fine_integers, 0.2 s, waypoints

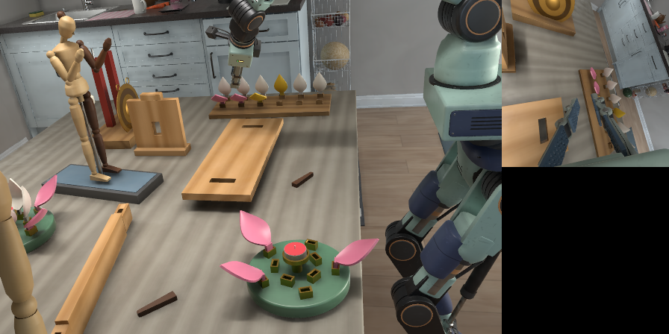R 606 -194 179, 31 -62 -72, 2 -76 65, 30. Base. Camera 297 1102 564, 20 -87 -46, -98 -17 -10
60573,-19373,17931,24073,1665,3721,3010,0,0,0

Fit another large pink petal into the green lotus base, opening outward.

62576,-25116,17931,23328,2444,4324,3011,0,-2,0
